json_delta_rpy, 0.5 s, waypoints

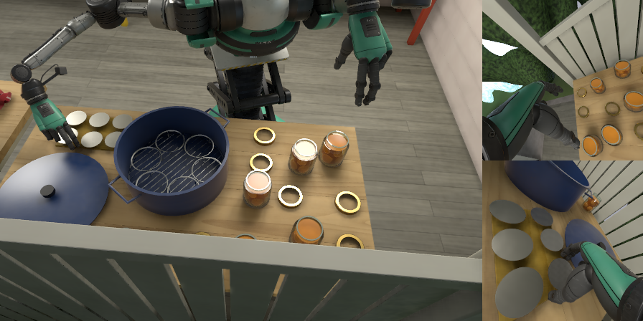R 223 -678 21, 1 1 -100, 91 41 1, 78, tips 15 0 124, 24 94 126, 6 94 125, -10 41 66, -21 39 60. L 577 41 384, 0 0 -100, -100 0 0, 96, tips 15 12 123, 24 -105 124, 6 -106 125, -10 -40 66, -22 -39 59. Base. Camera 1047 -351 854, -56 18 -81, 28 96 2

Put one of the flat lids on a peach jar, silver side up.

{"right": {"position": {"x": -0.1, "y": 0.0, "z": 0.5}, "grip": 0.64, "thumb": {"thumb_x": 0.1, "thumb_y": 8.2, "thumb_z": 0.0}, "index": {"index_x": 0.0, "index_y": -8.9, "index_z": 0.0}, "middle": {"middle_x": 0.0, "middle_y": -9.2, "middle_z": 0.0}, "ring": {"ring_x": 0.0, "ring_y": 0.0, "ring_z": -1.0}, "little": {"little_x": 0.3, "little_y": -0.1, "little_z": -0.5}}, "left": {"thumb": {"thumb_x": 0.0, "thumb_y": -0.3, "thumb_z": 0.1}, "index": {"index_x": -0.4, "index_y": -0.2, "index_z": -0.1}, "middle": {"middle_x": -0.5, "middle_y": 0.0, "middle_z": 0.0}, "ring": {"ring_x": -0.1, "ring_y": -0.1, "ring_z": 0.0}, "little": {"little_x": 0.3, "little_y": 0.0, "little_z": -0.2}}}
